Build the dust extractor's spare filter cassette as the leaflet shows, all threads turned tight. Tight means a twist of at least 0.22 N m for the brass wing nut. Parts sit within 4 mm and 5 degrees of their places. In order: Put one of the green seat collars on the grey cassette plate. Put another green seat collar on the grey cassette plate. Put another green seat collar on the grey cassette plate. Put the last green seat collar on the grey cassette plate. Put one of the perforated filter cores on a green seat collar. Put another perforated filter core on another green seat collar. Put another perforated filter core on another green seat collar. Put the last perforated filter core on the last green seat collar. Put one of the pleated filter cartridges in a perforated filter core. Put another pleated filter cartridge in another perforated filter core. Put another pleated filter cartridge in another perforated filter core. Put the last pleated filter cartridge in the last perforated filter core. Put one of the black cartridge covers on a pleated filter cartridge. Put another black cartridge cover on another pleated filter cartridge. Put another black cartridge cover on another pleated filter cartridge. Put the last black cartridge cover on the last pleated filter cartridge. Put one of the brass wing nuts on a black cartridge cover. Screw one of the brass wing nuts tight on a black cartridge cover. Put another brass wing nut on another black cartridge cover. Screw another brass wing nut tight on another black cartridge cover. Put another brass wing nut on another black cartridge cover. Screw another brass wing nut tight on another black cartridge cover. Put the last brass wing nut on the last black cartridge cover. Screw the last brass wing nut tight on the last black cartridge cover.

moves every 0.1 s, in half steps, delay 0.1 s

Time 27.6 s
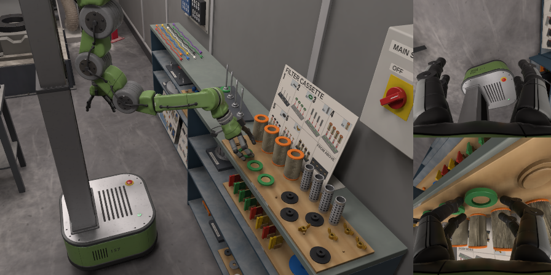C534 R539707527559580488520500598063t518461646i518539647m482540647r482460647e426662545 L354762695500600500600500498126t518574647i518426647m482426647r482574647e380668630

Rt500501500i500500499m500488500r500512500
Rt500502499i500497499m500499499r500501499
Rt500506498i500491498m500497498r500503498
Rt500510498i500485497m500493497r500507497
Rt500511498i500484497m500491498r500509498
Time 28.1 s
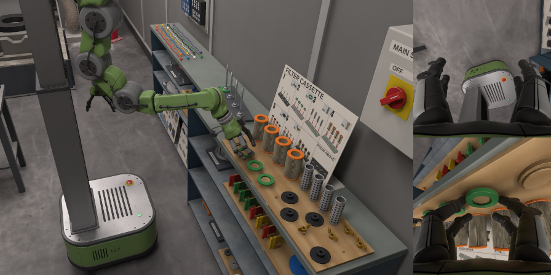C534 R539707527559580488520500598054t518466646i518535646m482527645r482473645e426662545 L354762695500600500600500498126t518574647i518426647m482426647r482574647e380668630

R498488500t500512498i500483497m500492498r500508498
R498468500m500496499r500504499
R500440506m500498500r500502500
R503412516
R508402536500498500500
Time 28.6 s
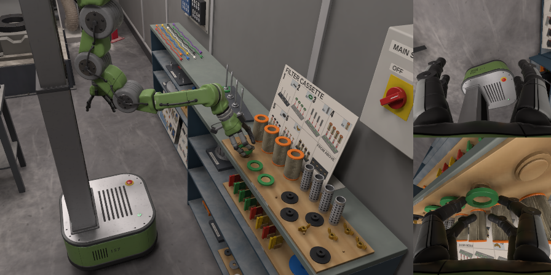C534 R539698528559580488520500598053t518466646i518535646m482518643r482482643e427660546 L354762695500600500600500498126t518574647i518426647m482426647r482574647e380668630

R514408559
R517424581
R518436595
R514448601500498500500
R513456605
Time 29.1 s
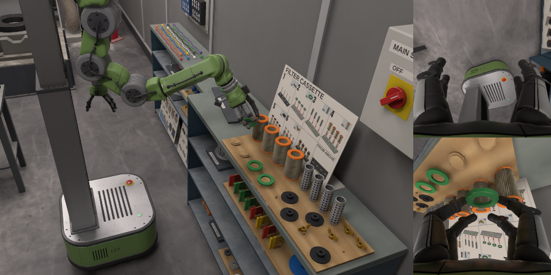C534 R543678547559580488519500598053t518466646i518535646m482518644r482482644e434655550 L354762695500600500600500498126t518574647i518426647m482426647r482574647e380668630

R509464608
R507470610502498500500
R505474612
R501476612500496500500e523474541 Le500502500
R495480613
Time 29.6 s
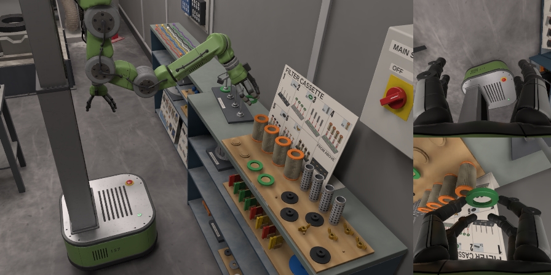C534 R545670575559580489518500598052t518466646i518535646m482518644r482482644e442650560 L354762695500600500600500498126t518574647i518426647m482426647r482574647e380668630

R491482613
R487486613502498500500
R485486613
R481488611
R477490612500498500500
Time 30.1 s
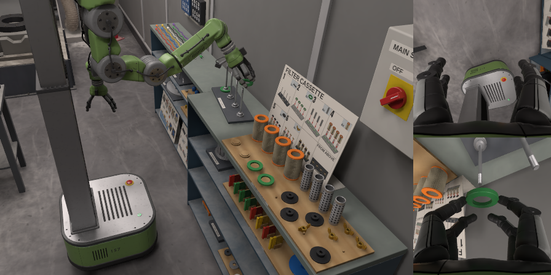C534 R543667602560580490516500599052t518466646i518535646m482518644r482482644e445645570 L354762695500600500600500498126t518574647i518426647m482426647r482574647e380669630

R471492610
R467494608502496500500
R464496600
R465502586
R472506564
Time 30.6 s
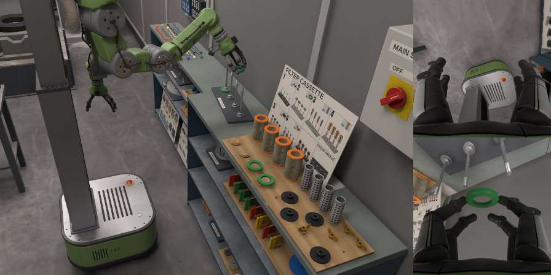C534 R535665633560580491515500599052t518466646i518535646m482518644r482482644e447639587 L354762695500600500600500498126t518574647i518426647m482426647r482574647e380669630

R482508539
R491506517
R496504504
R498500498
hold
